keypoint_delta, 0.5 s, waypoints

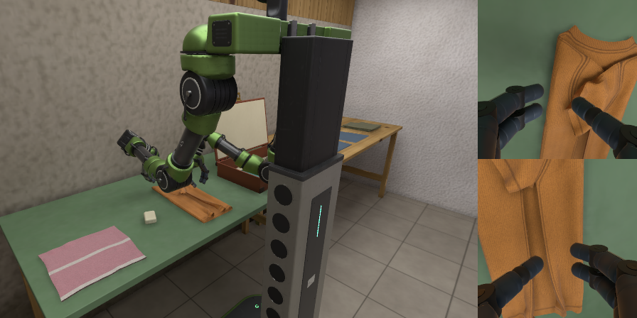R -177 570 1207, 10 99 10, 68 -14 72, 28, tips 0 -23 145, 12 22 147, -12 22 147. L -389 571 1258, 13 98 14, 66 -19 73, 29, tips 0 24 145, 12 -23 147, -12 -23 147. Base. Camera 665, 1 35 94, 100 -2 0

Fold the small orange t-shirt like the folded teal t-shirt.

R401497680482497483477509477t500500500i500501500m500501500 L492495535476513476470497467t500500500i500500500m500500500 B500500500
